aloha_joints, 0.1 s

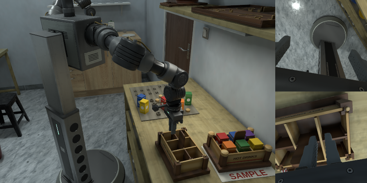R joints 84 122 -115 101 -59 -2 102, 68 -696 149, 0 0 -100, 56 83 0, 15. L joints 136 29 -111 144 -59 25 -155, 337 189 415, 0 0 -100, 0 -100 0, 110. Torso joints 863. Base. Camera -637 -1092 770, 67 58 -46, 65 -76 -2
[2.368, 0.504, -1.934, 2.514, -1.033, 0.442, -2.710, 1.00, 1.461, 2.132, -2.011, 1.759, -1.031, -0.041, 1.773, 0.14, 0.863, 0.000, 0.000, 0.000]

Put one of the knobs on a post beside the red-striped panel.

[2.365, 0.502, -1.935, 2.511, -1.034, 0.441, -2.712, 1.00, 1.408, 2.107, -1.879, 1.881, -1.118, -0.055, 1.830, 0.38, 0.863, 0.000, 0.000, 0.000]
